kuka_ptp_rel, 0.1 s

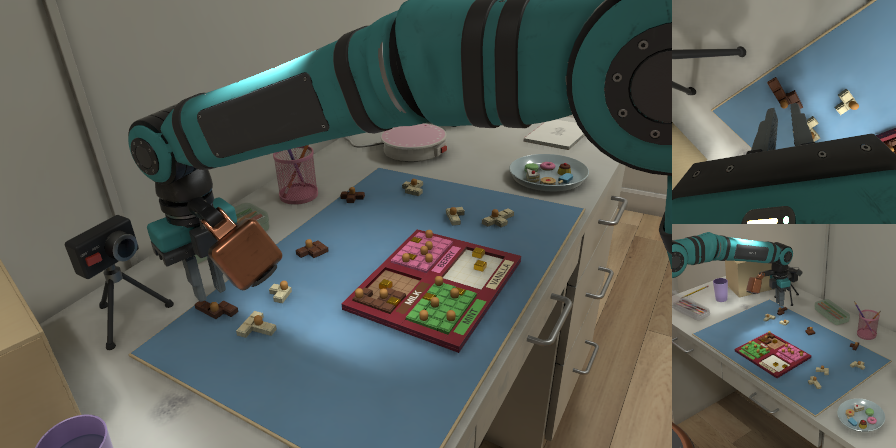R joints -5 22 88 0 71 -161, 854 70 60, 0 0 -100, -23 -97 0, 20. Camera 261 430 527, 59 -64 -50, -77 -64 -9

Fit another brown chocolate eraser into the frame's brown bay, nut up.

PTP_REL {A1 0.01, A2 0.11, A3 0.27, A4 0.00, A5 -0.38, A6 -0.01}
